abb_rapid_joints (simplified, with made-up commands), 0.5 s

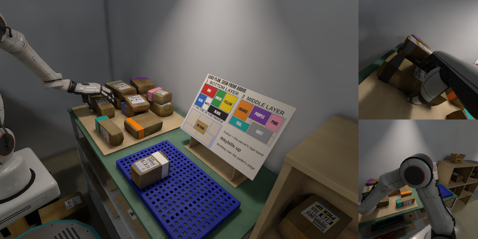R joints -45 20 118 -104 55 114, 603 295 59, 36 -9 -93, 90 -21 37, 96, tips 22 8 177, 30 125 178, 6 125 179, -18 126 173, -39 128 154. Torso joints 476. Base. Camera 67 -735 625, 68 53 -51, 65 -76 8
MoveAbsJ [-45.0,20.2,118.4,-103.7,54.8,114.4], v10, fine, tool0;
g_MoveTo 96.0;
Set_thumb [21.6,7.8,176.9];
Set_index [30.3,125.2,178.3];
Set_middle [5.8,124.9,178.5];
Set_ring [-17.8,126.2,172.6];
Set_little [-38.8,128.3,154.5];
Set_torso [476.4];
Set_base [0.0,0.0,0.0];

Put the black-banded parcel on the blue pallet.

g_MoveTo 65.6;
Set_thumb [21.8,21.0,177.0];
Set_index [29.2,112.0,178.3];
Set_middle [5.8,111.4,177.6];
Set_ring [-17.8,115.6,172.7];
Set_little [-39.0,120.6,154.8];
Set_base [-0.2,-0.2,0.0];
